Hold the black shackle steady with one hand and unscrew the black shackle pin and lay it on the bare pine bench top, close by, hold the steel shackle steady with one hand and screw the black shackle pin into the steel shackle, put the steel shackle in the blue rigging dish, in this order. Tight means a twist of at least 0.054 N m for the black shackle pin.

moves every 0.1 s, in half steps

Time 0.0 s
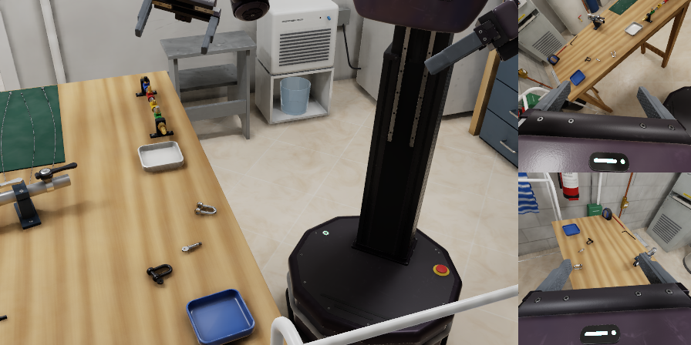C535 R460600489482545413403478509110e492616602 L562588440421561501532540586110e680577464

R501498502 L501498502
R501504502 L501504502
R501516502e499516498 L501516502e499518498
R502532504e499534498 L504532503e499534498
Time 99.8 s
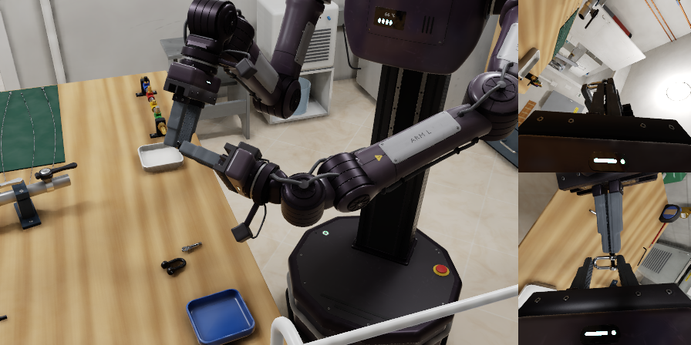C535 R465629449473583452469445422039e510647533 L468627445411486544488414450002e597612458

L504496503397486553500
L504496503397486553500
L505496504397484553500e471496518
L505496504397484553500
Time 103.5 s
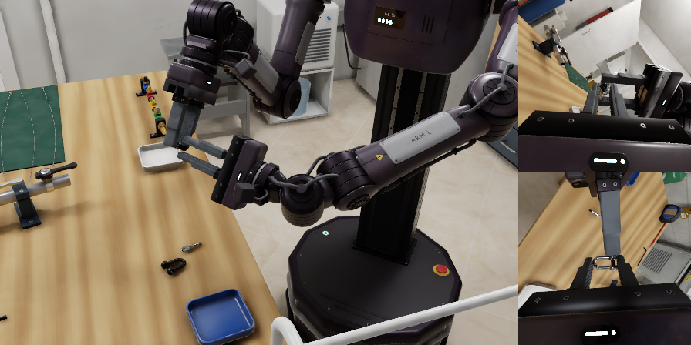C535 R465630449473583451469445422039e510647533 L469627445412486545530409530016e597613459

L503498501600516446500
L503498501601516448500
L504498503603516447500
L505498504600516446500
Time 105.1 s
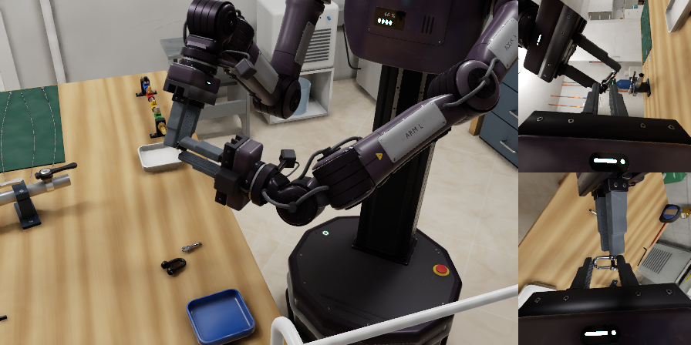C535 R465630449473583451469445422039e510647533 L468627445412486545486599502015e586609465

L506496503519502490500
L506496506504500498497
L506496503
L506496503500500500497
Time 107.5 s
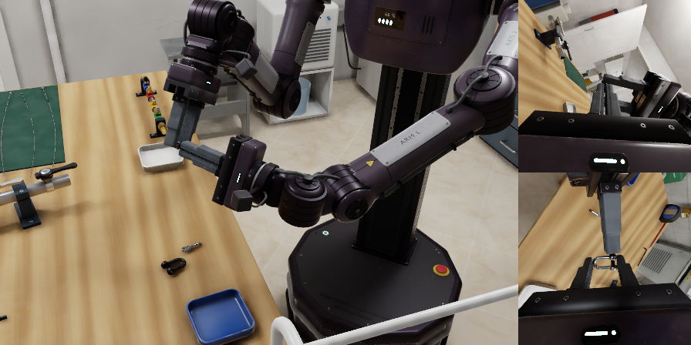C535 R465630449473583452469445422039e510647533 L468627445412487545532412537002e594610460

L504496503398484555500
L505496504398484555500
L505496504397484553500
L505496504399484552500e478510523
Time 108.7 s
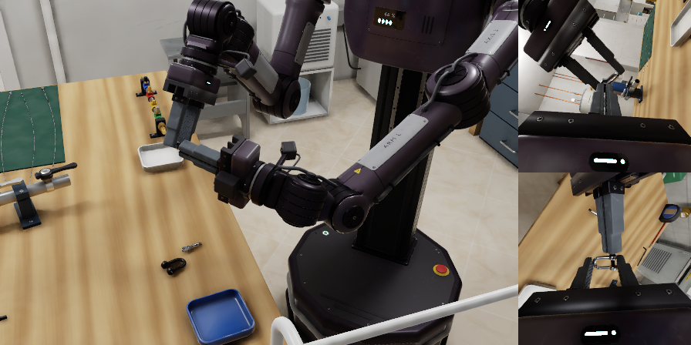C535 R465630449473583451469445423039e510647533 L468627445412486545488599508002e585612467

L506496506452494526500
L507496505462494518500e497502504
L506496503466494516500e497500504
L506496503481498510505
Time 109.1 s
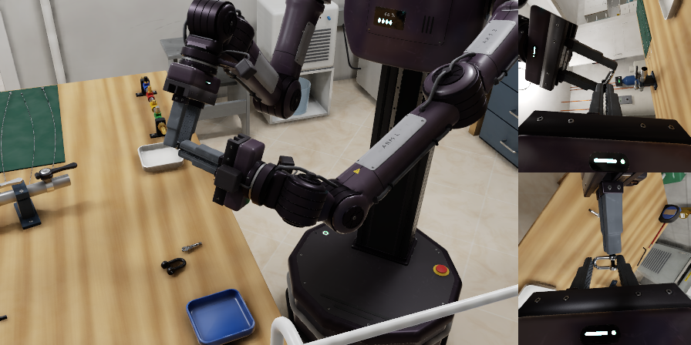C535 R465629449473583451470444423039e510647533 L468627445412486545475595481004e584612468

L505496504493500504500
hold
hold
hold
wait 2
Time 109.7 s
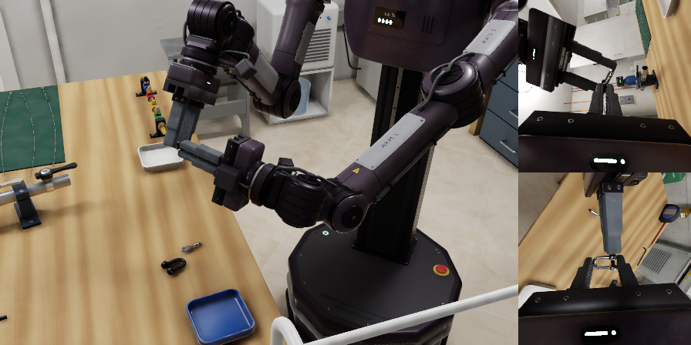C535 R465629449473583451469445423039e510647533 L468627445412486545475595480004e584612469

L506496506500498500516
hold
L506496503
hold
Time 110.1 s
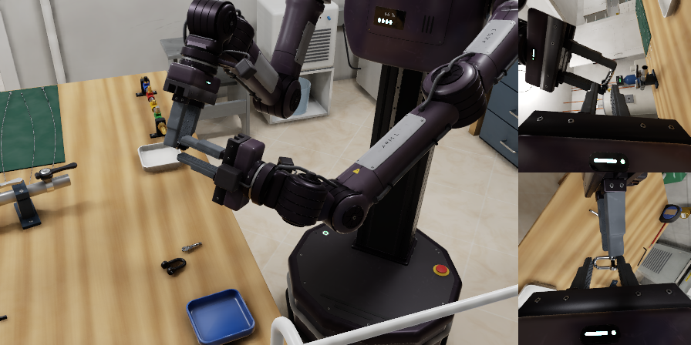C535 R465629449473583451469445422039e510647533 L468627445412486545475595479020e584612468

L508496502502502499500
L513498500507502496500
L523500497519502492500
L534500491531504486500
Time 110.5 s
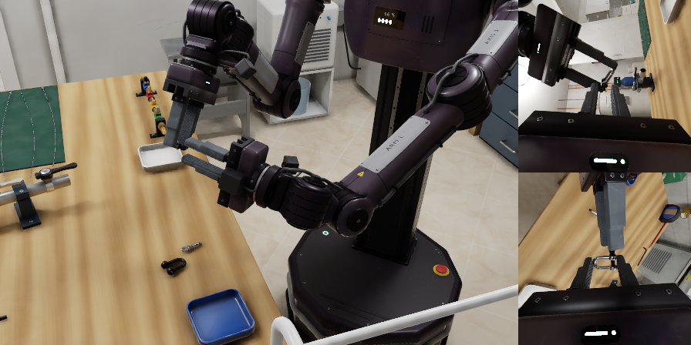C535 R465630449473583451469445422039e510647533 L471628444412486545479597490020e586612467

R504498495500502500500 L554502482532506483500
R509500486498506496500 L583506478530506484500
R514504472496510493500 L605510475526504486500
R522510452495516487500 L614512475526504489500
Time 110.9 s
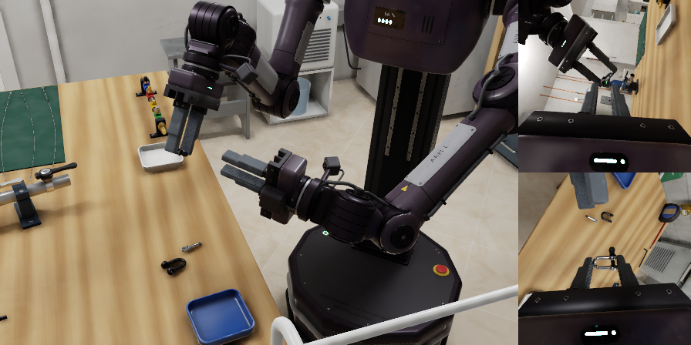C535 R466630446474583452464445425039e509646532 L486630439411487544490599510020e601606454

R528514433494522480500 L614512475524506489500
R531516415492528477500 L610512477521506489500
R536518406490532473500 L601510480519504490500
R538518402492534472500 L584508482516504491500
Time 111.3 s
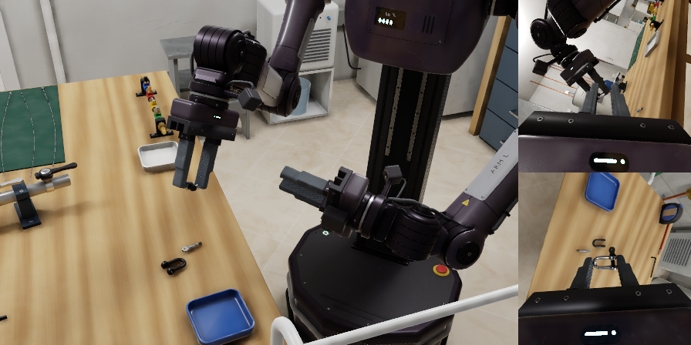C535 R474635425479586453437452439039e509640523 L512633433411486544500596530020e620602447

R538518402492534472500 L562506489512504493500
R537520400492534472500 L540504494507504496500
R536520401493534474500 L522502499504502498500
R535520404493534474500
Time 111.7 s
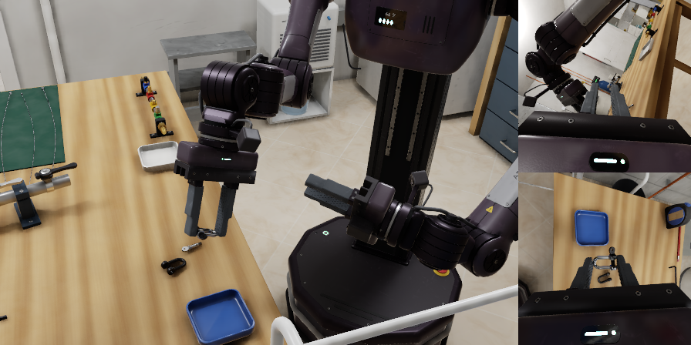C535 R482640402485588454415465461039e514627509 L520635431412486545503594535020e627602446

R533532421495528478500
R524548448496518484500
R514550475497510490500
R507538492e501494497 L498496505
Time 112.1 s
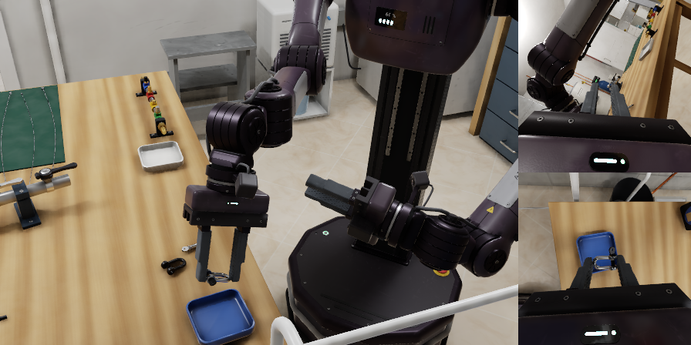C535 R486650391489588454407474472039e519617501 L520635431412486545503594535020e627602446

R503522501
hold
hold
R500498504
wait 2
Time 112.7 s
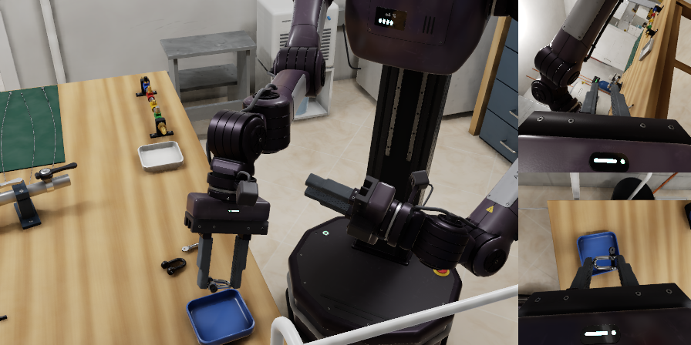C535 R486652391489588454408474472039e519618502 L519634431412486545503594535020e627602446

hold
R498498505 L497498504
R497498506 L495498503
hold
R498498505
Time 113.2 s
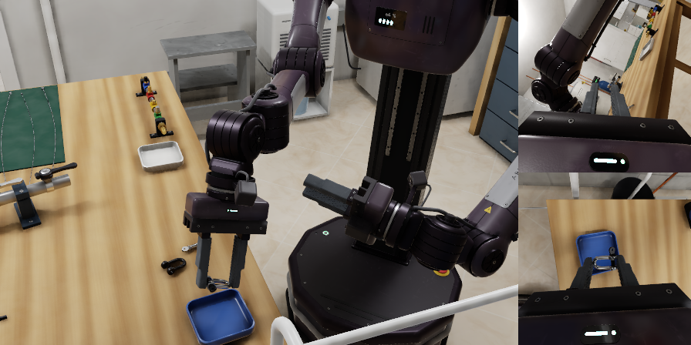C535 R486652392489588454408474472039e519618502 L519635431412486545503594535020e627602446

L500498504
hold
R500500504499500498500
R500504504500496491500
R499512503499490482500
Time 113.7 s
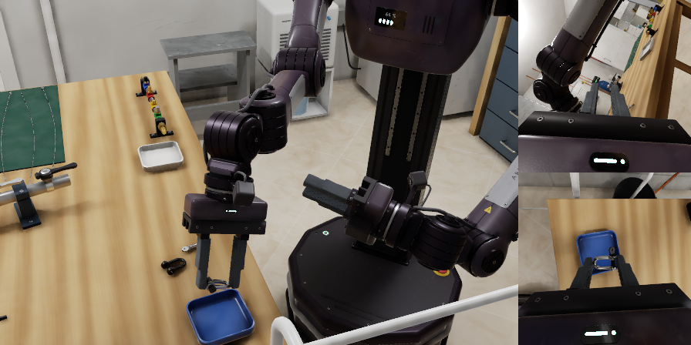C535 R486653392492588454407477471039e519618502 L519635431412486545503594535020e627602446

R496522502499484469500
R497530504499484464500
R502534504499486473500
R502534504499492485500
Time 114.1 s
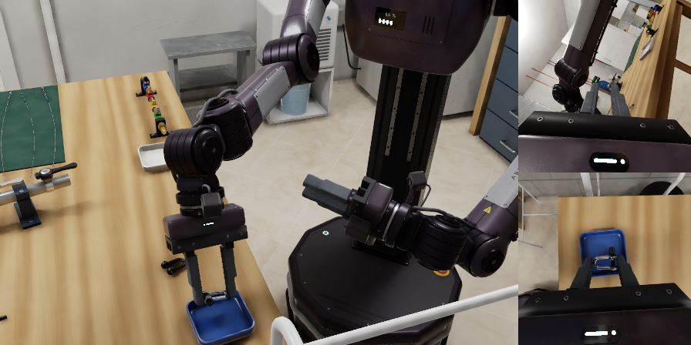C535 R485660391516588455408497461039e514611499 L518635431412486545503594535020e627602446

R503526505
R502514508499500498514
R502506508500500500509
hold
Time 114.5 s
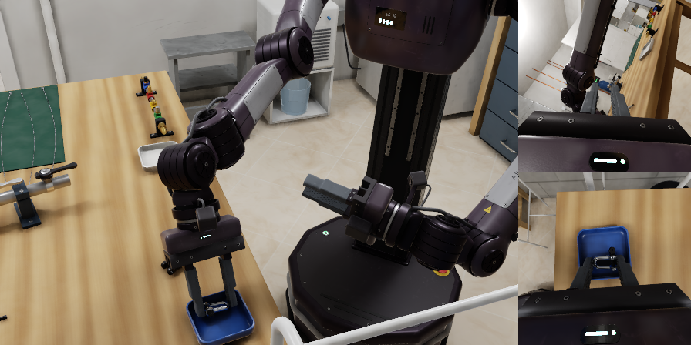C535 R485664391520587455408500460039e512608499 L519635431412486545503594535020e627602446

hold
hold
hold
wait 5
R502496508
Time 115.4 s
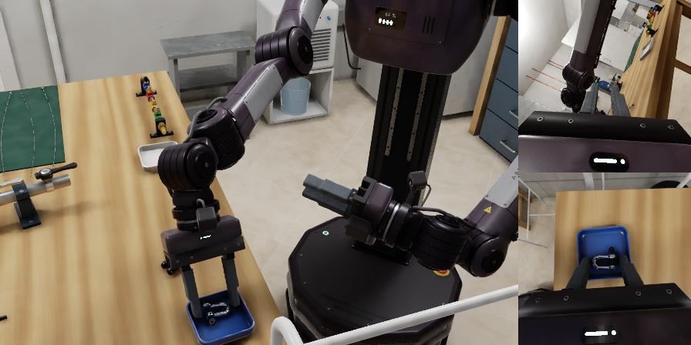C535 R485664391520587455408500460048e511608499 L519635431412486545503594535020e627602446

R503496510
R504496512
hold
hold
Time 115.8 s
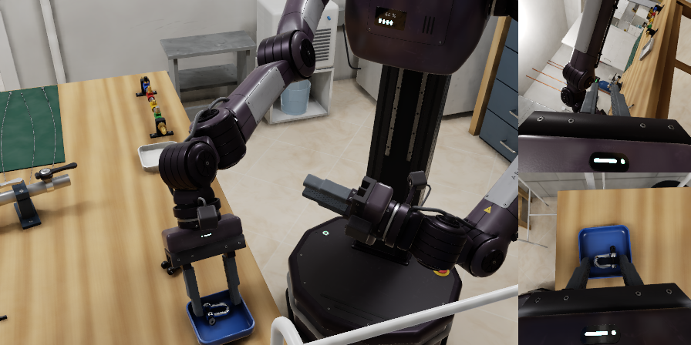C535 R485664392520587455408500460048e513610500 L519635431412486545503594535020e627602446

hold
R501486506
R501472506
R503450510499502503500
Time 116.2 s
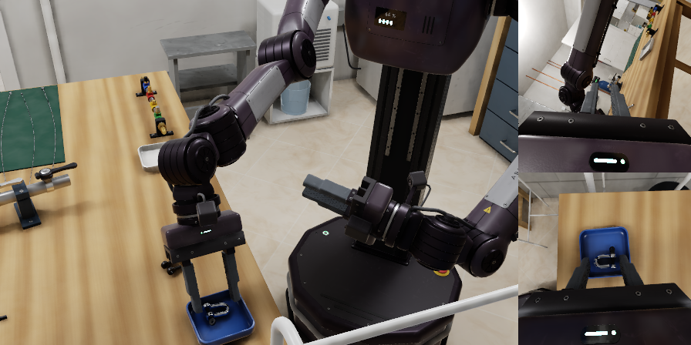C535 R485662392520587455408500460048e513610499 L519635431412486545503594535020e627602446

R504432516500504509500
R506424528501510518500
R507420539501514527500
R513426541502514529500
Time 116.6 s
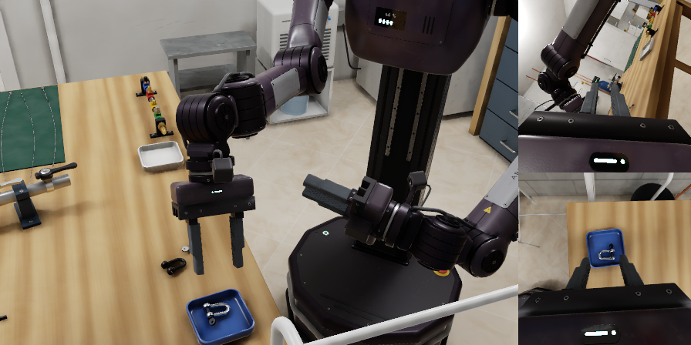C535 R486645397505588453407488466048e520619502 L519635431412486545503594535020e627602446

R510434535500514525500
R505454527501510518500
R502472517501506511500
R500486509
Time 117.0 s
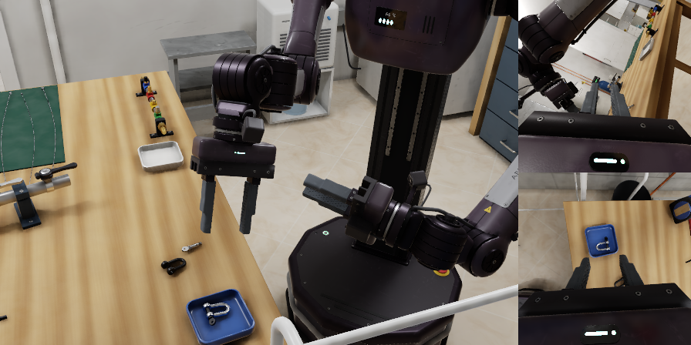C535 R488635402489588454407474473048e517624506 L519635431412486545503594535020e627602446

R500494504501500502500
hold
hold
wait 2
R498498501
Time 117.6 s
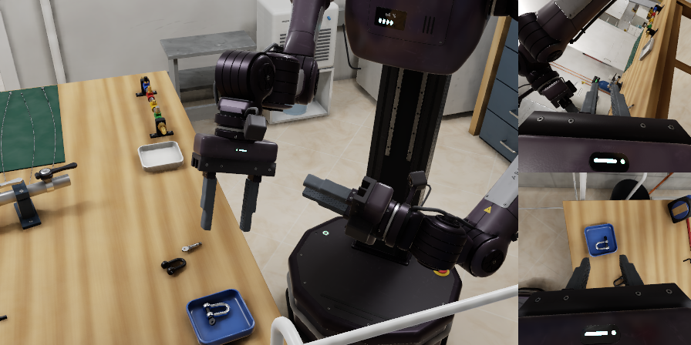C535 R488634402488588454407474473048e517624506 L519635431412486545503594535020e627602446

R497498499
R498498501
hold
hold
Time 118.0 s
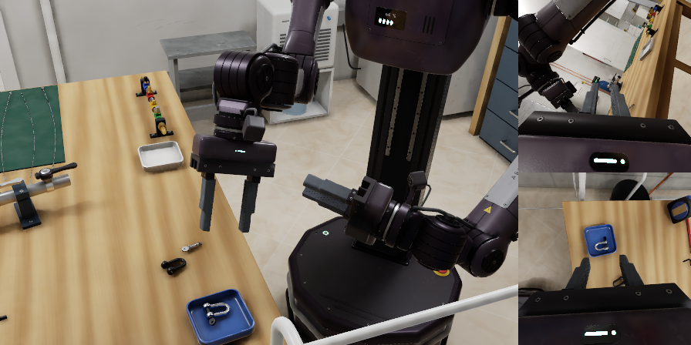C535 R488634402489588454407474473048e517623505 L519635431412486545503594535020e627602446

hold
hold
hold
hold
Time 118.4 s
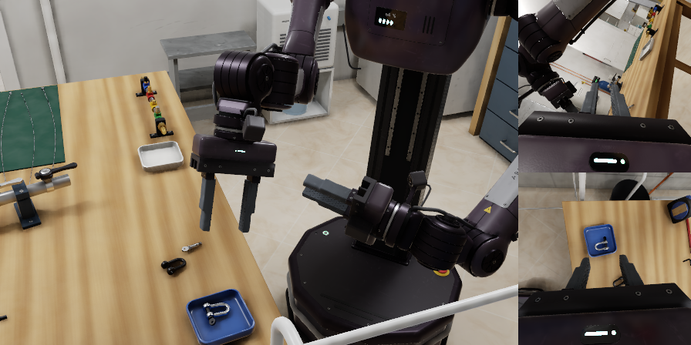C535 R488634402488588454407474473048e517623505 L519635431412486545503594535020e627602446

hold
hold
hold
hold
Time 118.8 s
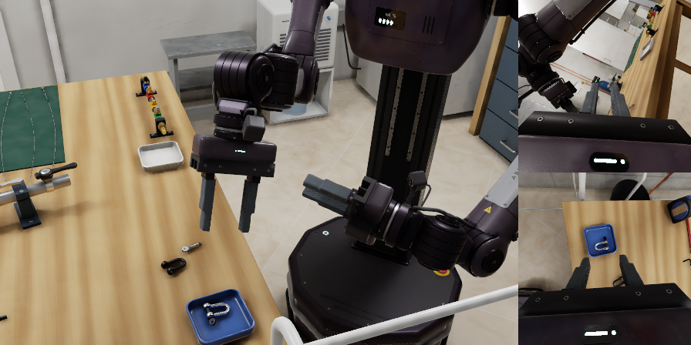C535 R488634402488588454407474473048e517623505 L519635431412486545503594535020e627602446

done
